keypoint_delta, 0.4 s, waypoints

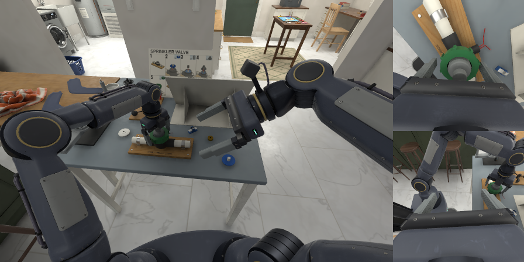R 17 266 251, -85 53 -4, -4 1 100, 110. L -170 517 474, 0 100 0, 60 0 80, 105. Base. Head -6 46. Camera 605, 0 72 70, 100 0 0

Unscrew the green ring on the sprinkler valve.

R500500500501500501501500501 L500499500481501469517501531 B500500500
